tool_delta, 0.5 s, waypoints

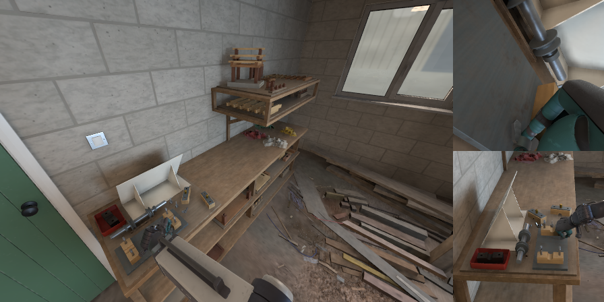R -308 836 510, 37 89 26, -58 0 82, 0, tips 15 37 122, 16 57 121, 6 33 76, -8 29 70, -17 31 61. Base. Camera 1684, 0 53 85, 100 0 0

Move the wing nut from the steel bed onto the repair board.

R472532432501512503500t500501499i500498500m500501506r499501504l500501506 B500500500
